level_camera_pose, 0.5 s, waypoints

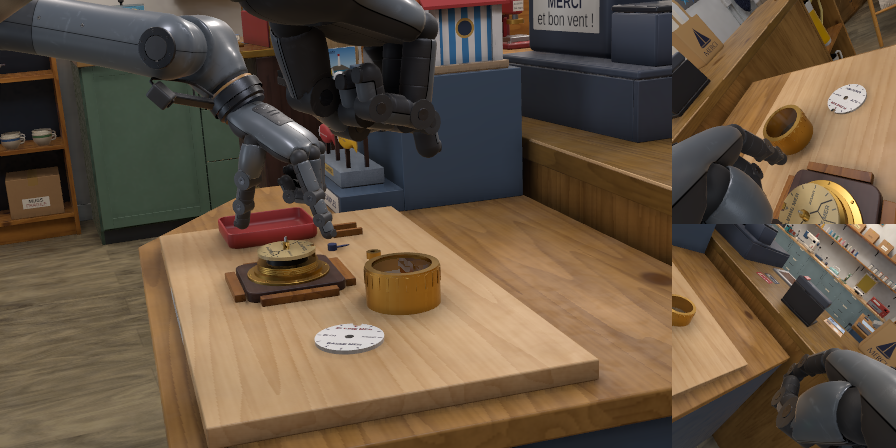R 7 110 523, 7 100 5, 81 -8 59, 0, tips 35 77 95, 30 110 120, 6 40 65, -13 38 60. L -74 264 999, 0 100 -1, -90 0 44, 71, tips 16 13 122, 29 -105 124, 6 -44 75, -13 -40 66. Camera 1195, -2 26 96, 100 7 0
R502528381507600505581492559000t500500500i500500500m500500500r500500500 L482566500500600499410500544071t500500500i500500500m500500500r500500500

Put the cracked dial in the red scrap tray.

Rr500499501 L482570500501600500410501544060t500491502i499506501
